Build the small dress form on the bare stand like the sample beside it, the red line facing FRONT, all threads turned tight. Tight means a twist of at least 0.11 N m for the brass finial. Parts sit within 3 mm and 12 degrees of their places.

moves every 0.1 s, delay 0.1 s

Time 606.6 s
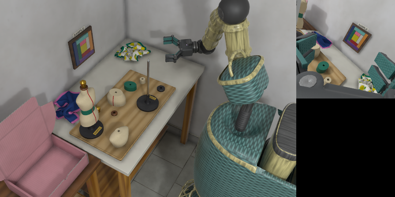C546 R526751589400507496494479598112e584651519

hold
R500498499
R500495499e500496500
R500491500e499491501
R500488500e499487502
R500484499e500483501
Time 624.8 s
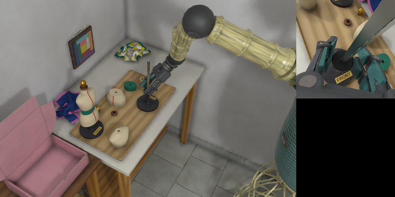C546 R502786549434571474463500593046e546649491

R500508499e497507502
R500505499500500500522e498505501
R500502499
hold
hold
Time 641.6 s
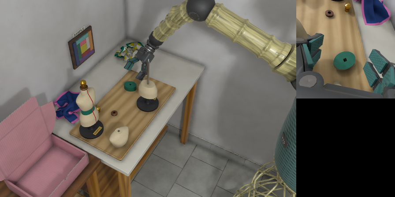C546 R482789581442570459442500582094e554659534

R489535501501510500500e492523502
R493527499501505500500e495519503
R497514498e497511501
Re499504500
hold
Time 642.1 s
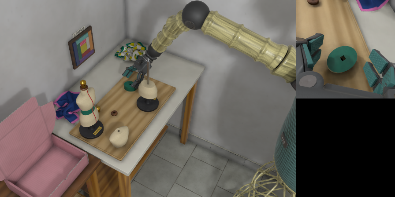C546 R479801581438570465450500587094e552667535

hold
R498508498
R496516497
R496516497
R497510498e497509499
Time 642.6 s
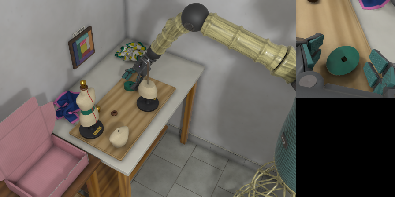C546 R477807580439571465450500587094e551672535

R499504498e498505499
Re499502499
hold
R501500500500500500460
R501499500500500500460
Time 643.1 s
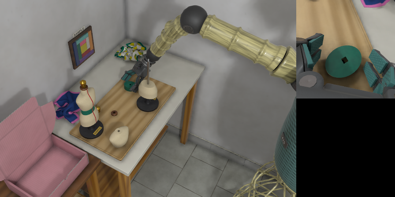C546 R477808580438570465450500587093e551673535

R501499499500500500460
R500499499500500500470
hold
hold
hold
hold
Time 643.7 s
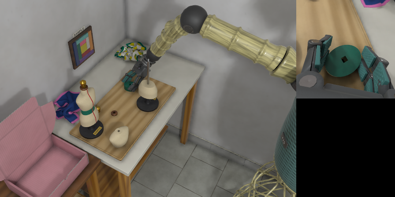C546 R477808580438570465450500587065e551673535

R501486499
R502471498500501500500e503476493
R503457496500502500500e505465488
R505451493500503500500e509458487
R506448492500504500500e511454484
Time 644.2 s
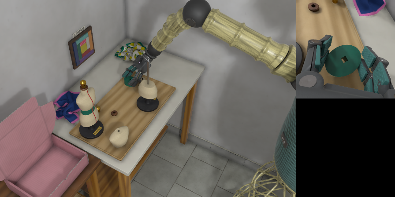C546 R478794579437570466452500588065e552664532

R507448492500504500500e512455482
R507448492500504500500e514456481
R508448490500504500500e516457479
R509449489500505500500e517458477
R509449489500505500500e518460476
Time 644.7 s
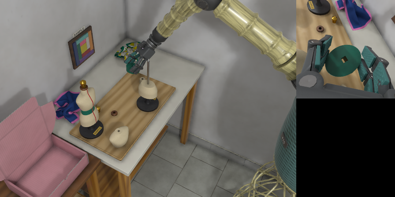C546 R482766574434570472460499591065e560638522

R509449489500505499500e519461474
R510449488499505499500e520462472
R511450485499505500500e521464470
R512452483500505500500e523465468
R515455479500505500500e524467466
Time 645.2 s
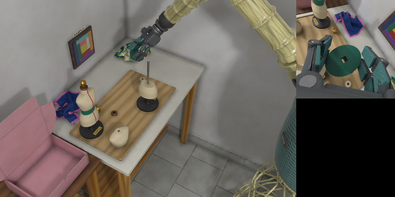C546 R488739568432570478469500595065e571617507

R518460476500504500500e525469465
R522475470e522475468
R525490467500501500500e518481472
R521502472
R515507480
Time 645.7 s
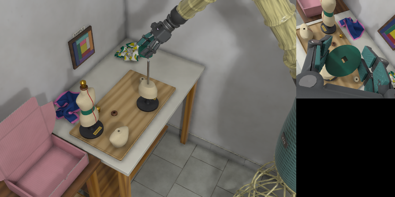C546 R501725551430570483475499597065e584600488

R508506490
R502502497
hold
hold
hold
R500502500500500499500
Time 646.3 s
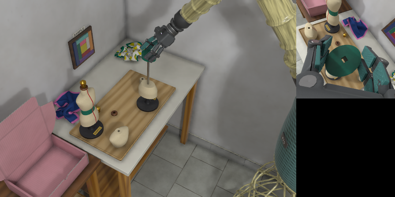C546 R502727549431570482475500597065e585600487

R500504500
R500505499
R500505499
R500505500
R500504500
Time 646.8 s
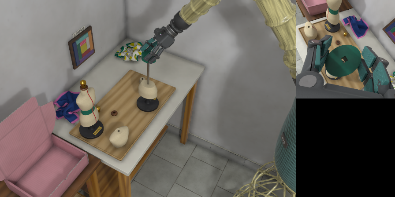C546 R502729549431570482475500597065e584601488

R500504499
R500505499
R501505500
R501505500e496504500
R500505500e495504500
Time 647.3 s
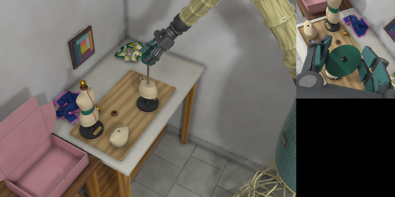C546 R502732549431570482475500597065e582602489

R500504499
R500502499
hold
hold
R500513499
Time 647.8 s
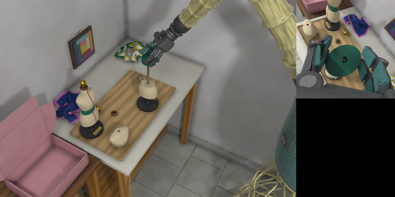C546 R502734549431570482475500597065e581603489

R500527499e485514511
R500539500e479521514
R500545499e476526516
R501546499e475528516
R501543499e476529515
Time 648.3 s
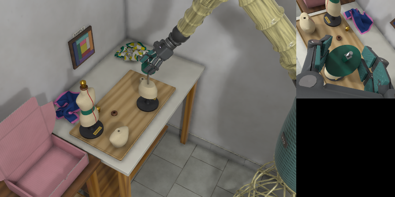C546 R502749549431570482475500597065e573611495

R500536499e480525511
R500528499e486520509
R501519499e490514506
R501512499e493510504
R500508499e495507502
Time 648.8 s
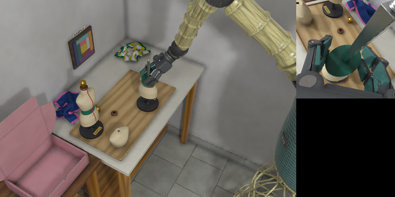C546 R502767549431570482475500597065e563623501

R500505499500500500522e497505501
R500502499
hold
hold
hold
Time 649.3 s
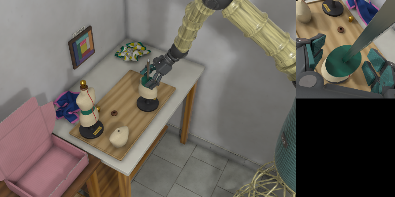C546 R502770549431570482475500597087e562626501

hold
R510493499500501500500
R520487498
R526481495500502500500e514481493
R528480490500502499506e515479487
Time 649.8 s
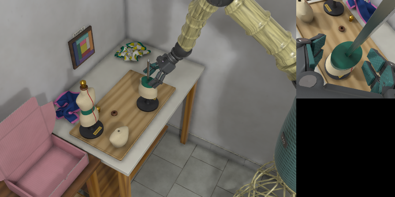C546 R509765548431570483477500597087e566620500

R527479479500501498500e517477477
R523481467500501498509e517477467
R509489456501500497500e510484459
R493498451501499496507e503493456
R480505452501498496500e499501458
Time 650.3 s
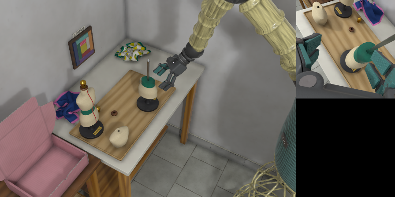C546 R517758529434573485478500598107e572611481

R473507455501497496505e497504462
R469507458500497496500e496506468
R466509460500497496500
R464511464501497496500
R463513466501497497500
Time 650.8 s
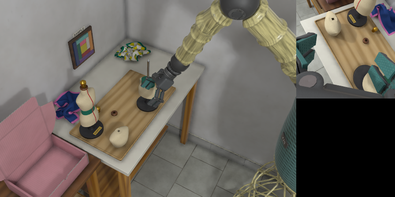C546 R501762509440578483473500596112e570614467

R463516467501497497500e491509505
R464518468501497497500e489510511
R464521470501498497500e485517502
R465525471501498497500e482524496
R469530474501498498500e479529495
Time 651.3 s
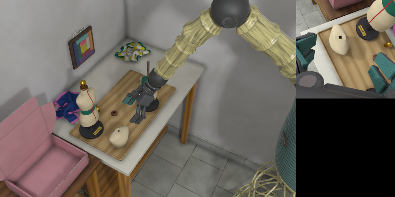C546 R481773491446582482469500595112e564621466

R475534481500498499500e478532494
R485531490
R493525496500499500500
R498513498
hold
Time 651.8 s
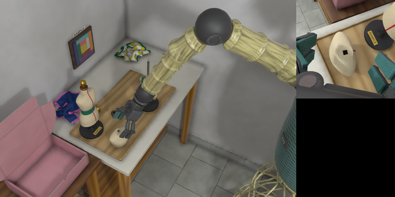C546 R471789483448583481466501594112e553636464

hold
hold
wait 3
R500500501
hold
hold
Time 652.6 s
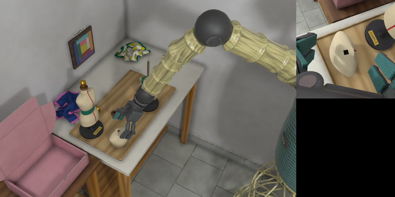C546 R471789484448583481466501594112e553637464

hold
R498509499
R496520498
R495527498
R495526498e489524492
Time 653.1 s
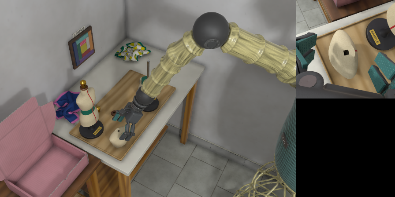C546 R470793483448583481466501594112e551640464

R496521498e491521492
R497516498e493516496
R498512499e495511497
R499509500e496509498
R499504499e498504499
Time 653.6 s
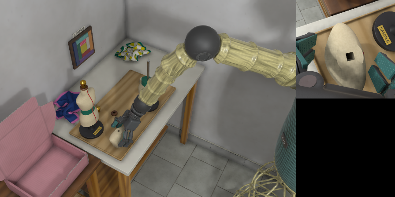C546 R468804483448583481466501594112e547650462

R500501499e500501499
Re500500499
hold
R500500500500500500460
R501500500500500500460
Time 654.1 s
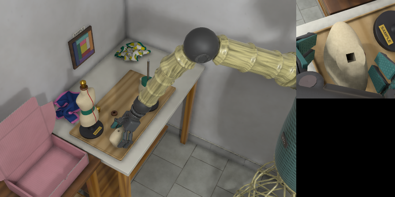C546 R468805483448583481466501594112e546652461

R501500500500500500460
R500500500500500500469
hold
hold
R499498500
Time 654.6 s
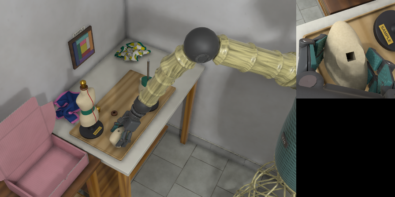C546 R468805483448583481466501594081e546651461

R500486501500502500500
R502472504500504500500
R505458509501507500500
R509451514500511500500
R510451519500515500500e525458501
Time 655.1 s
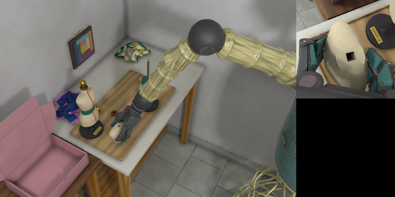C546 R469794485447583484472500596080e551642462

R511453522500517500500e526461500
R512455523500519500500e527462503
R513457524500519499500e527464507
R513458525500519499500e527466511
R512459525500519500500e528467515
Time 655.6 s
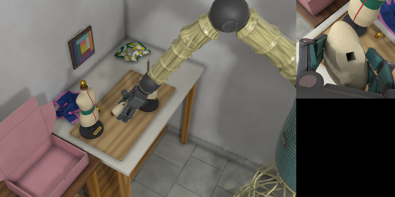C546 R475769496445583502504501600080e565620463

R513460525500519500500
R513461525501519500500
R513463527500519500500
R514464527500518499500
R515465529500518499500
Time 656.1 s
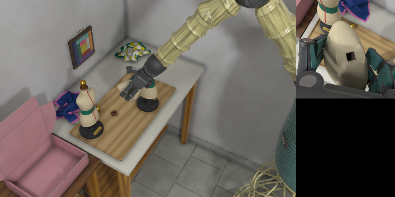C546 R482747511448583521539501592080e580604471

R515466530500519500500
R516468531500519500500
R517470531501519500500
R517471534501519500500e517489504
R519474537500519500500e514490506
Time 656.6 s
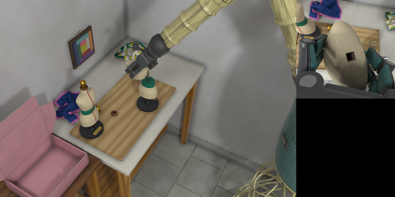C546 R491730527459583537569502573080e593594480

R520484539500516499500e509494509
R520494540501512499500
R517503533501507500500
R512506523
R507504511
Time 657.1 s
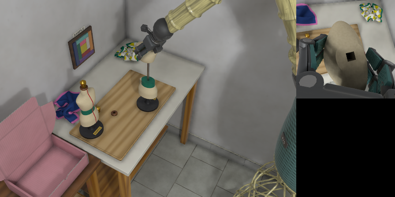C546 R502723549470584546585501553080e598591486

hold
hold
R500500500500501500500
R500500500
hold
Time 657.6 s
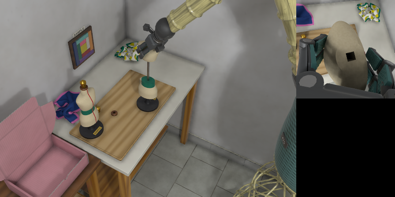C546 R503724551471583547585501552080e597591486

hold
R500500499
R500502499
R500504499
R500505499
R500505499
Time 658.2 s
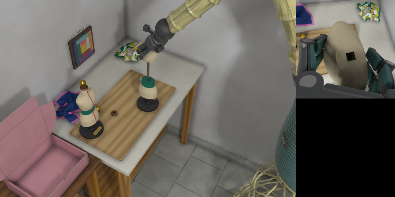C546 R503726550470583547585501552080e596592485

R501504500
R501504500
R500505499
R500505499
R500504500
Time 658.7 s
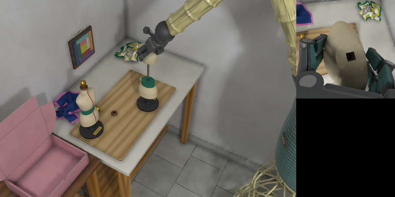C546 R503728550470583547585501552080e594593484

R500504500
R501504499
R501503499
hold
hold
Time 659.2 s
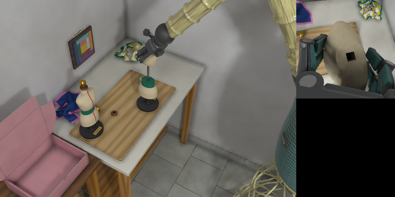C546 R503731550470583547585501552080e592595483

R500499500
R500501500
R500514499
R500528499
R499540500
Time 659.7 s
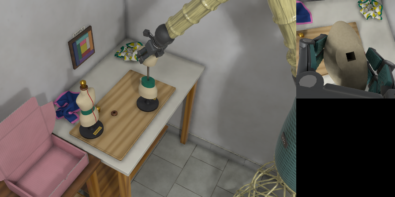C546 R503733550470583546585501552080e590596482

R500545500
R501541499
R500532499
R500522499
R501515500500499500500
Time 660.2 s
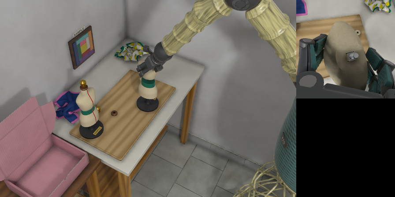C546 R503756550471583547585501552080e571613471

R501509500
R501506499500500500522
hold
hold
R500499500
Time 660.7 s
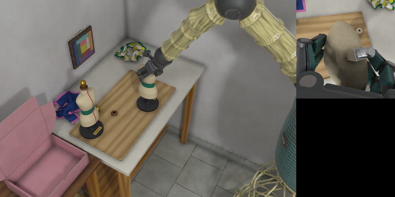C546 R503760550470583546585501552093e568615469

hold
hold
hold
R497490503500497500500
R495479507500495500500
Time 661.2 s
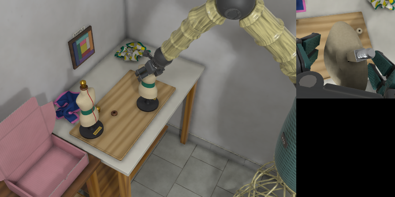C546 R503760550470583546585501553103e568615470

R494474510500494500500
R494473511500493500495
R492470511500492500500
R491468515500491500465
R491474526500489500500e528484554
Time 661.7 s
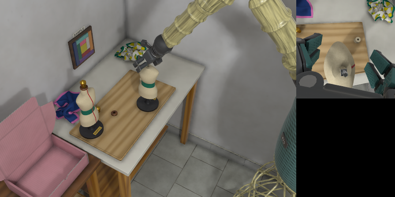C546 R499746555465583543578501563097e580604485

R492485537500487500472e524493563
R496506540500486500500
R500523539500486501500
R502535533500487501500
R502540528501487500500
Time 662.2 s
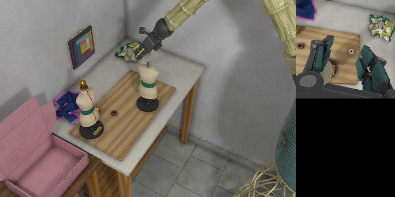C546 R497744574456583533561501579059e589603516

R502545523501487500500
R501547521500488501500
R501549517500488501500
R500548515500487500500e474539517
R499548513500488500500e478540521
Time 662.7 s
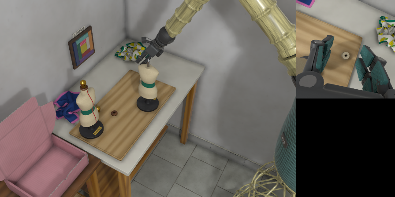C546 R497771588448583521538500593059e574625530

R500548513500490501500e478541519
R499548510500492501500
R497545507501494500500
R497536504501496500500
R497524501
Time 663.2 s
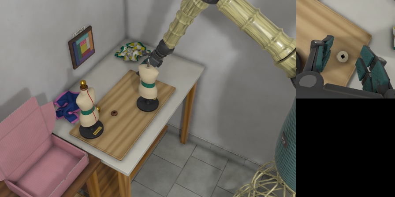C546 R496797594446583513522500597059e563646539

R499511500
hold
R501499499500500500500
hold
hold
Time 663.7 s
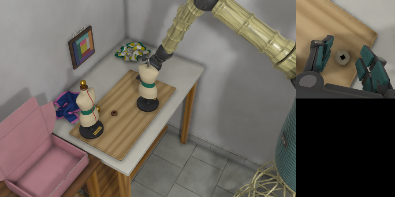C546 R496801594445583512521500598059e562649539

R498508500
R497515500
R497516500
R497511500
hold
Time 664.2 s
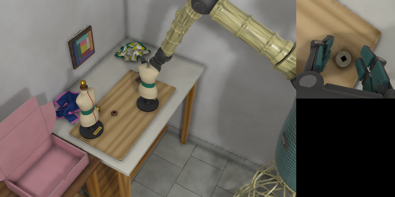C546 R494807595445583512521500598059e559654540

hold
hold
R500500499500500500460
R500500500500500500460
R500499500500500500460
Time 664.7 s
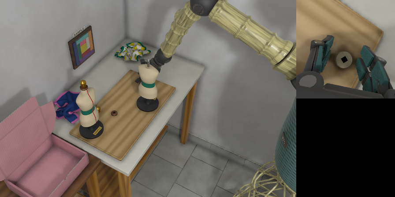C546 R494808594445583512521500598058e559655539

R500499499500500500476
R500500499
hold
hold
hold
hold
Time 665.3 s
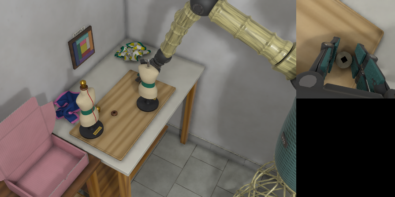C546 R494808595445583512521500598035e559655540

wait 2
R501484498500501500500e503488495
R501468497500503500500
R502455493500508500500
R503448491500512500500
R503446489500515500500
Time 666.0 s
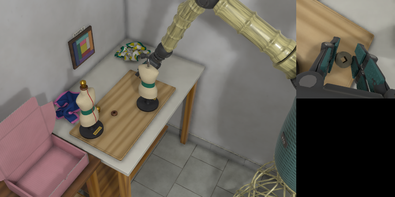C546 R495791592446583518532500595035e564639534

R503446487500518500500
R504448486500519499500
R504449485500519499500
R505451485500520500500
R505452485500520500500
